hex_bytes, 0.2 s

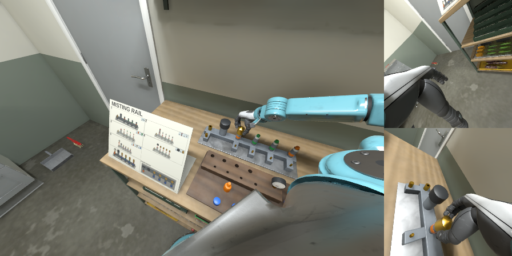R 251 470 453, 1 100 -1, -30 1 96, 39, tips 15 20 125, 24 74 125, 6 74 126. L -399 684 -189, 0 100 0, 50 0 -87, 96, tips 15 12 123, 21 -106 124, 4 -106 125. Base. Head -30 46. Camera 1437, 0 71 70, 100 0 0

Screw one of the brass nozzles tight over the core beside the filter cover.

7FE7F4802800806528971800800800800800800800800800800800800800800800000800800800800800800800800800800800800800800
